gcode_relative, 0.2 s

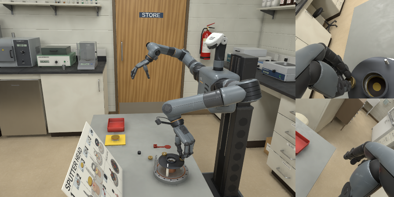R 520 -274 290, 1 -1 -100, 100 0 1, 96, tips 17 -13 122, 29 106 123, 6 107 125, -18 107 121. L 377 467 97, 2 -1 -100, 57 -82 2, 1, tips 15 -38 123, 24 -58 124, 6 -53 122, -13 -40 62. Base. Camera 636 1342 681, -10 -94 -33, -99 10 2

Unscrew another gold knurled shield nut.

T2 G91 G1 X1.2 Y-0.2 Z1.0 A-0.1 B0.2 C23.1 S0.0
T2 M100 (thumb) 0.0 4.9 0.8
T2 M100 (index) 0.0 -2.3 0.0
T2 M100 (middle) 0.0 -1.5 -0.2
T2 M100 (ring) -0.1 0.0 -2.6
